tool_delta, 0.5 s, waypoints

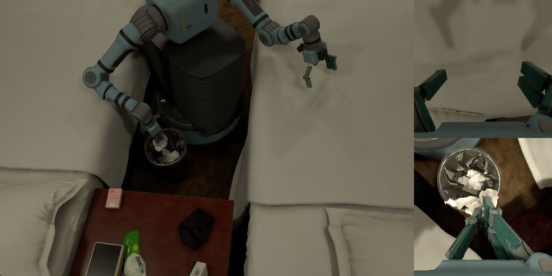R -331 1403 844, 11 99 3, 68 -5 -73, 2. L 372 1147 943, 31 89 -32, 76 -3 65, 120. Camera 1837, -7 86 51, 100 8 0

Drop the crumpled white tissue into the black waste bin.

R521461521504508511498
